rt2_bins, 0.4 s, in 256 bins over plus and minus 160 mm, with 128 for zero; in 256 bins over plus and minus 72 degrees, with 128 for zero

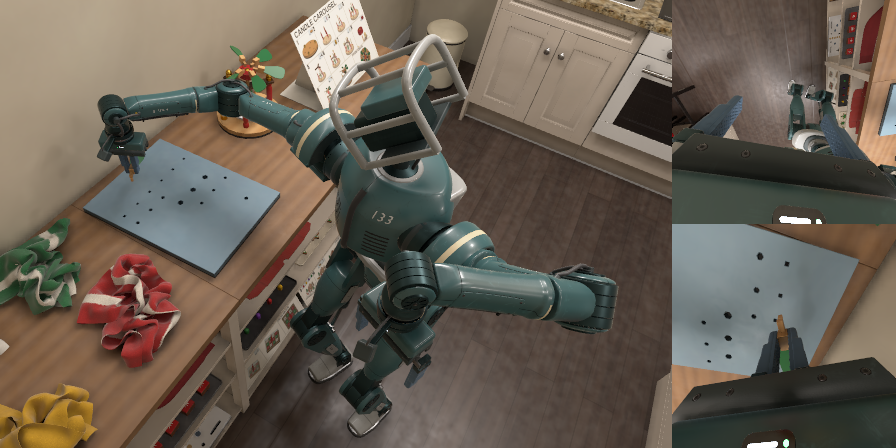R 418 -606 134, -2 -2 -100, 78 -62 0, 13. L 333 303 448, 0 0 -100, 0 -100 0, 110. Base. Camera 674 512 1232, -43 -46 -78, -79 61 8

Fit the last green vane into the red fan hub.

0 88 114 141 127 129 75 255 128 128 128 128 128 128 0 128 128 128
